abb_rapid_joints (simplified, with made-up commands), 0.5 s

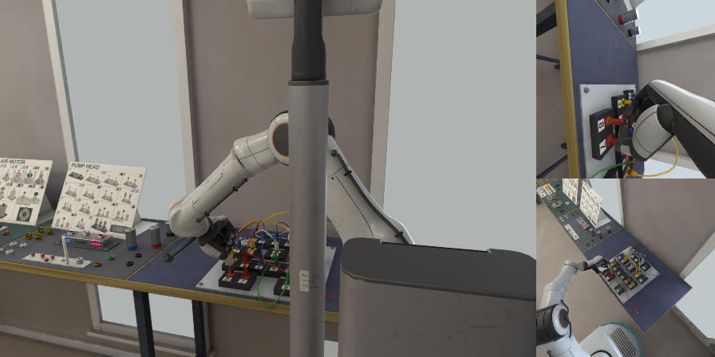R joints -69 32 98 133 -66 -99, 456 479 922, 35 -52 -78, 83 56 0, 7, tips 24 46 155, 25 88 157, 9 62 105, -14 57 94, -31 55 84. Torso joints 500. Base. Camera -566 71 1477, 93 26 -26, 27 -96 -2
MoveAbsJ [-68.6,31.6,97.8,132.8,-65.7,-99.2], v10, fine, tool0;
g_MoveTo 7.2;
Set_thumb [24.2,46.1,154.8];
Set_index [25.0,87.6,156.7];
Set_middle [8.8,61.7,105.2];
Set_ring [-13.9,57.0,93.9];
Set_little [-30.7,55.3,84.3];
Set_torso [500.0];
Set_base [0.0,0.0,0.0];

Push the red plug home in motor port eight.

MoveAbsJ [-68.7,31.5,98.1,132.7,-65.7,-98.9], v10, fine, tool0;
g_MoveTo 0.4;
Set_thumb [24.3,53.7,154.8];
Set_index [26.4,78.5,157.0];
Set_middle [8.7,61.9,105.2];
Set_ring [-13.9,57.1,93.6];
Set_little [-30.4,55.2,84.2];
Set_base [0.0,-0.1,0.0];
